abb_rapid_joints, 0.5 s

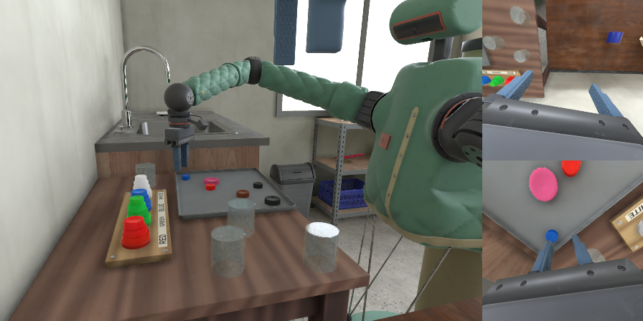R joints 113 40 -113 107 -76 77 -98, 748 -150 58, 0 1 -100, 34 94 1, 38. L joints 135 78 -102 112 112 -116 38, 558 521 334, 0 0 -100, 0 100 0, 110. Torso joints 468. Camera 622 775 301, -7 -97 -24, -100 6 1
T_ROB_R: MoveAbsJ [112.7,40.4,-113.3,107.3,-76.2,76.8,-98.3], vmax, fine, tool0;
T_ROB_R: g_MoveTo 38.0;
T_ROB_L: MoveAbsJ [134.9,78.2,-101.6,112.0,111.6,-115.9,37.9], vmax, fine, tool0;
T_ROB_L: g_MoveTo 110.0;
Set_torso [467.6];

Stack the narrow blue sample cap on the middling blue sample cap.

T_ROB_R: MoveAbsJ [111.7,42.9,-114.2,109.2,-78.1,76.2,-98.6], vmax, fine, tool0;
